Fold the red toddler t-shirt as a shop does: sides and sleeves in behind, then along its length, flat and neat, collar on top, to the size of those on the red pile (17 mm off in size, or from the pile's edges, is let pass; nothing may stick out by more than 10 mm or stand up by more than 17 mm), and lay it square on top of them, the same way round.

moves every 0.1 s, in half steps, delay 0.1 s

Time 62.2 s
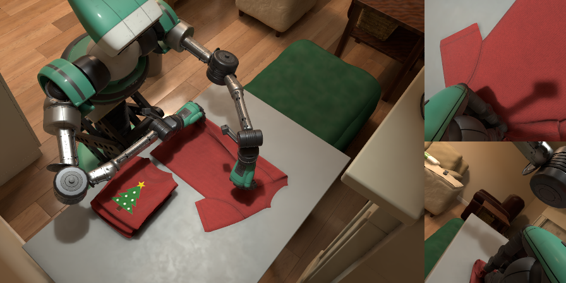C556 R497788476532587538556450566000t514540625i522552626m502549624r487547622l473549609e411749381 L543787411547585525556450566000t513455624i522449626m503446627r488453622l473451609e519740493

L500506500
hold
hold
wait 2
R498498498494500505500t506538480i497477489m502492496l500501500 L498498498494500505500t506467481i496520490l499499500
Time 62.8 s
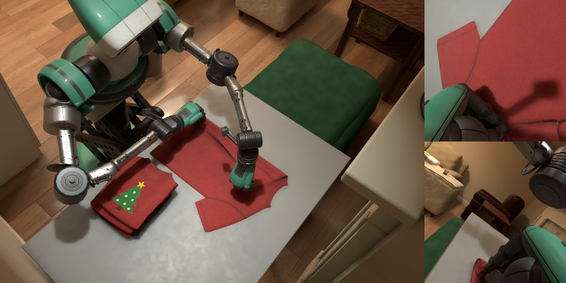C556 R498788476532587538556451566000t514540625i522552626m502549624r487547622l473549609e411749381 L543788411546585525556450566000t513455624i522449626m503446627r488453622l473451609e519740493

R496496496489500509500t504525488i498487494m502499498r499506500l499506501 L498496496489500509500t504479489i497510495m501506495r499494500l499495501
R494496497487500511500t502502497i499503499m501509500r499517502l498514501 L498496496487498513500t502503498i499493500m501493498r500487500l498486501
R494496497487500511500t501487500i500513499m501514501r500517500l500518500 L495496494487498513500t502518500i499490499m501490498r500483501l500484500
R495496494487500509500t501483500m501514500r501511499l500515500 L495496494487500513500t503521501i500483500m501488499r501489500l501485499
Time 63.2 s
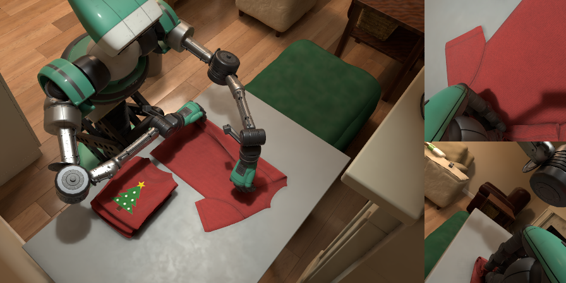C556 R496788475526592531559460570002t515539623i521557626m503557624r487561623l471561610e413747381 L542787410539590519559460570002t513459623i521444625m504441625r487441622l471439610e521742496

R495494494485500510500t501484501i500513499m501512501r501507499l501508499 L495494494487500511500t503518501i500486499r500491499
R495494494485500512500t500494500i500506500m501506500 L495496494487500511500t500507501i500493501m500496501r500495499
R496496496487500511500i500502500m500502500r500503500 L495496494487500511500t500501500i500499500l500498500
R496496496487500511500t500501500m500499500l500501500 L498496496487500511500
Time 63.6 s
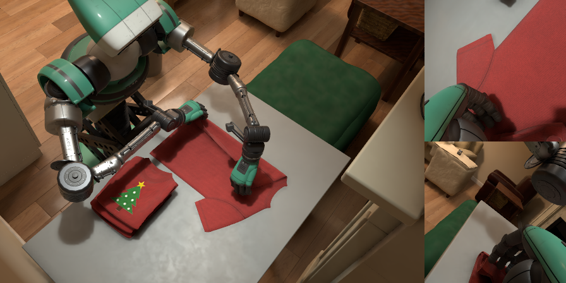C556 R495787473518596521562473573028t515525624i521568625m504568625r488567622l472569609e417743381 L540787408531595509562473573027t515475624i521432625m504432626r487432621l472430609e522744498

R496496496487500511500 L498496496487500511500t500498500i500501500
R496496496491500507500 L498498498
L498498498496500504500
hold
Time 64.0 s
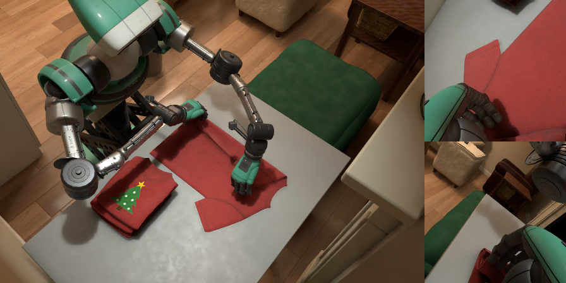C556 R494786472514598515563479575026t515526624i521568625m504567625r488568622l472570609e419741382 L540786407526596504563480575026t515473624i521433626m504432626r487432621l472430609e523746500

R500500500
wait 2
R500500502
hold
R502500502
hold
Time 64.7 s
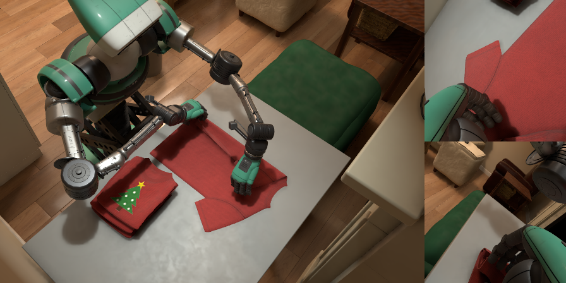C556 R495787472514598515563479575026t515526624i521568625m504567625r488568622l472570609e419741382 L540786407526596504564479574026t515473624i521433626m504432626r487432621l472430609e523746500

R500500500
hold
R498500498 L498500500
R496500496498500502500 L496500498498500500500
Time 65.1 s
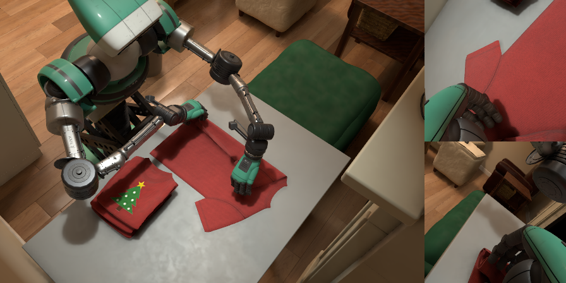C556 R495787472514598515563479575026t515526624i521568625m504567625r488568622l472570609e419741382 L540786407526596504564480574026t515473624i521433626m504432626r487432621l472430609e523746500

R493500495496500504500e500488498 L494500497496498502500
R493500493496500504500e500486498 L493500495494498503500
R493500493496500504500 L491500495494500505500
R493498493494498505500 L491500493494500505500
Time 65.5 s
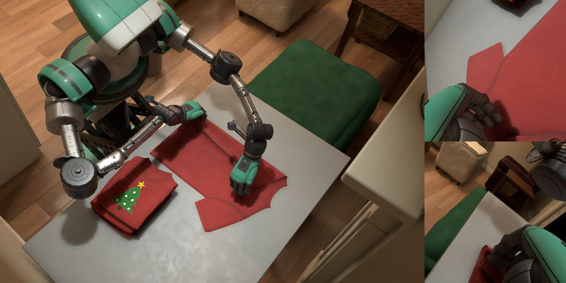C556 R493787471511599513564483575026t515526624i521568625m504567625r488568622l472570609e419739381 L538787406524597501564484575026t515473624i521433626m504432626r487432621l472430609e523748501

R491498491494498505500 L491498491494500505500
R491500491494500505500 L489500491494500503500
R491500491494500505500 L489500493494500503500
R491500491492500505500 L489500493492500505500
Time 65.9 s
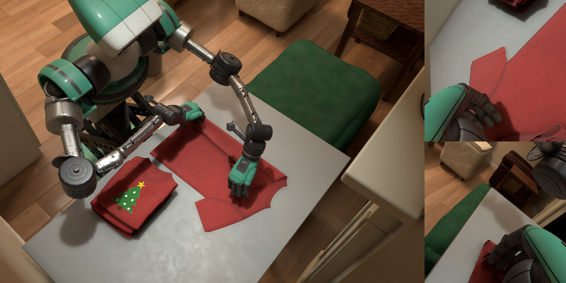C556 R491787469508599509564488576026t515526624i521568625m504567625r488568622l472570609e419737381 L536787404522598498564488576026t515473624i521433626m504432626r487432621l472430609e523749501

R491500489492500505500 L489500491492500505500
R491500489494500505500 L489502491492500505500
R491500491494500505500 L489500491494500505500
R491500491494500505500 L489500493494500505500
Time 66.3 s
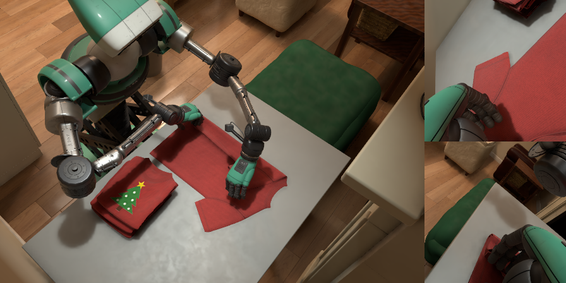C556 R490787466505600505564493576026t515526624i521568625m504567625r488568622l472570609e418736381 L534787402518598493564494577026t515473624i521433626m504432626r487432621l472430609e523751502

R491500491494500505500 L489500493494500503500e500500504
R493500491496500504500 L491500495494500503500
R493498493496500504500 L493498495494500503500
R493500493496500504500 L493502495496500504500
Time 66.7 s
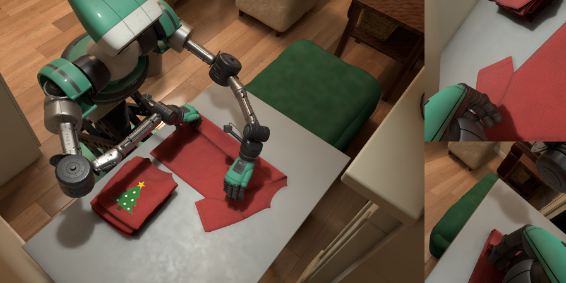C556 R488787464501600502564498576026t515526624i521568625m504567625r488568622l472570609e418735381 L532787401516598489564498577026t515473624i521433626m504432626r487432621l472430609e523751502

R495500494496500502500 L496502496
R498500498 L496500498498500500500
L498498500
hold
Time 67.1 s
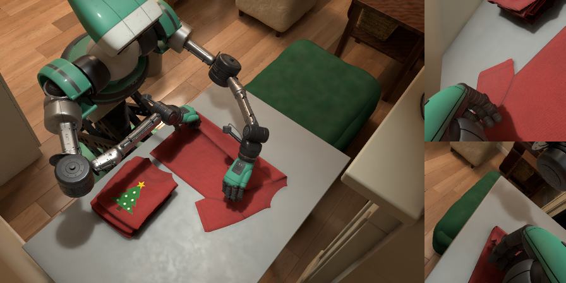C556 R487787464500600500564500576026t515526624i521568625m504567625r488568622l472570609e418734381 L531787400515598488564500577026t515473624i521433626m504432626r487432621l472430609e523752503

hold
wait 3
R500498498
hold
hold
